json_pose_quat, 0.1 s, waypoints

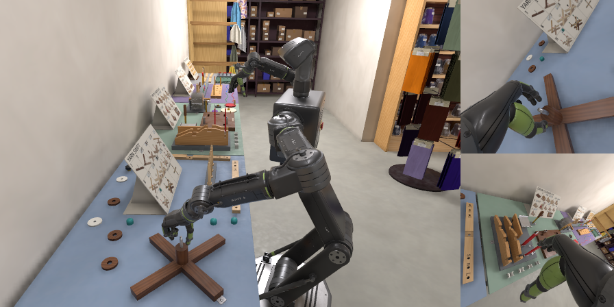R 439 -436 375, 0 0 -100, 90 -43 0, 96, tips 15 -12 123, 21 106 124, 4 106 125, -13 107 122, -28 104 102. L 284 532 123, 1 -2 -100, -99 16 -1, 41, tips 15 -18 124, 24 -75 126, 6 -75 126, -10 -41 66, -22 -40 59. Base. Camera -125 1183 772, 32 -85 -42, -94 -35 1
{"right": {"position": [0.439, -0.436, 0.375], "rotation": [0.001, 0.846, 0.532, 0.001], "gripper": 0.096, "thumb": [0.015, -0.012, 0.123], "index": [0.021, 0.106, 0.124], "middle": [0.004, 0.106, 0.125], "ring": [-0.013, 0.107, 0.122], "little": [-0.028, 0.104, 0.102]}, "left": {"position": [0.284, 0.532, 0.123], "rotation": [0.002, 0.649, -0.761, 0.010], "gripper": 0.041, "thumb": [0.015, -0.018, 0.124], "index": [0.024, -0.075, 0.126], "middle": [0.006, -0.075, 0.126], "ring": [-0.010, -0.041, 0.066], "little": [-0.022, -0.040, 0.059]}, "base": [0.000, 0.000, 0.000]}

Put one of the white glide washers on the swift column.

{"right": {"position": [0.439, -0.436, 0.374], "rotation": [0.000, 0.847, 0.532, 0.001]}, "left": {"position": [0.283, 0.532, 0.158], "rotation": [0.004, 0.646, -0.763, 0.013], "thumb": [0.015, -0.019, 0.124], "index": [0.024, -0.074, 0.126], "ring": [-0.010, -0.041, 0.065]}}
